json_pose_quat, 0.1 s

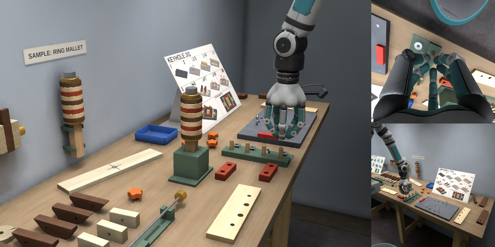R 407 -99 934, 0 0 -100, 50 87 -1, 20, tips 0 -23 145, 15 -5 144, 9 13 144, -9 13 144, -15 -5 144. Base. Camera 206 933 1309, 42 -85 -32, -90 -44 -1
{"arm": {"position": [0.407, -0.099, 0.934], "rotation": [0.001, -0.258, -0.966, 0.003], "gripper": 0.020, "thumb": [0.000, -0.023, 0.145], "index": [0.015, -0.005, 0.144], "middle": [0.009, 0.013, 0.144], "ring": [-0.009, 0.013, 0.144], "little": [-0.015, -0.005, 0.144]}, "base": [0.000, 0.000, 0.000]}

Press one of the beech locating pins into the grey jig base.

{"arm": {"gripper": 0.009, "thumb": [0.000, -0.016, 0.142], "index": [0.007, -0.002, 0.139], "middle": [0.004, 0.006, 0.139], "ring": [-0.004, 0.006, 0.139], "little": [-0.007, -0.002, 0.139]}}
